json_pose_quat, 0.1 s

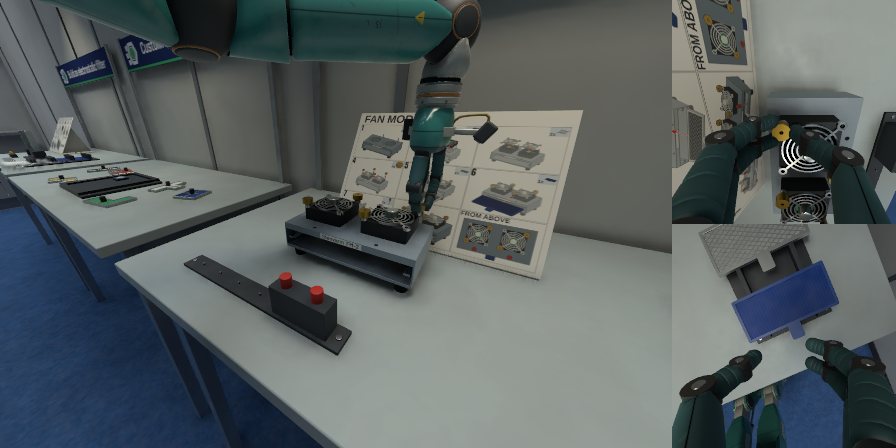R 367 -337 194, 25 -9 -96, -36 -93 -1, 47, tips 0 -33 145, 12 31 146, -12 31 146. L 575 120 119, 1 1 -100, -100 6 -1, 9, tips 0 13 145, 12 -14 146, -12 -13 146. Base. Head 32 25. Camera 186 49 251, 77 48 -42, 53 -85 0
{"right": {"position": [0.367, -0.337, 0.194], "rotation": [0.020, 0.974, -0.183, 0.131], "gripper": 0.047, "thumb": [0.000, -0.033, 0.145], "index": [0.012, 0.031, 0.146], "middle": [-0.012, 0.031, 0.146]}, "left": {"position": [0.575, 0.120, 0.119], "rotation": [0.006, -0.687, 0.727, -0.001], "gripper": 0.009, "thumb": [0.000, 0.013, 0.145], "index": [0.012, -0.014, 0.146], "middle": [-0.012, -0.013, 0.146]}, "base": [0.000, 0.000, 0.000], "head": [0.555, 0.436]}

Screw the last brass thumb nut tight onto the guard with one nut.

{"right": {"gripper": 0.048, "index": [0.012, 0.032, 0.146], "middle": [-0.012, 0.032, 0.146]}, "left": {"position": [0.575, 0.122, 0.118], "rotation": [0.006, -0.497, 0.867, -0.002], "gripper": 0.000, "thumb": [0.000, 0.003, 0.141], "index": [0.012, -0.005, 0.143], "middle": [-0.012, -0.006, 0.144]}, "head": [0.554, 0.436]}
